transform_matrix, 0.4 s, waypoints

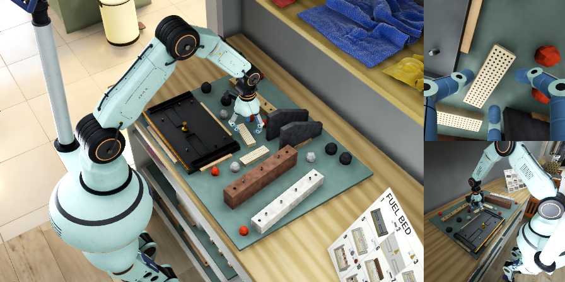R 524 7 56, 0 0 -100, 99 -17 0, 61, tips 0 -38 147, 34 19 147, -33 19 147. Base. Camera -273 -1142 1436, 34 61 -72, 85 -53 -5
matrix: 0.166 0.986 0.002 0.524 0.986 -0.166 0.004 0.007 0.004 0.001 -1.000 0.056; gripper: 0.061; thumb: 0.000 -0.038 0.147; index: 0.034 0.019 0.147; middle: -0.033 0.019 0.147
base: 0.000 0.000 0.000

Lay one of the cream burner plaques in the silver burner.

matrix: 0.165 0.986 0.000 0.523 0.986 -0.165 -0.003 0.008 -0.003 0.000 -1.000 0.033; thumb: 0.000 -0.039 0.146; middle: -0.033 0.020 0.146
